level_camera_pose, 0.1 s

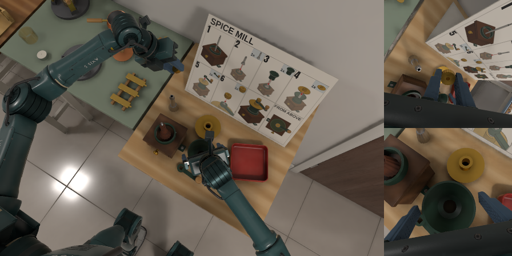R 29 863 205, -15 86 48, 95 -1 31, 110. L -51 706 427, 50 86 4, 86 -50 -10, 25. Base. Camera 927, 0 95 32, 100 0 0
R507716301485586548595499531110 L487677357550586504586450490025 B500500500

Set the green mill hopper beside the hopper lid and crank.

R507714301485587548595500531110 L487677357550586504586450490015
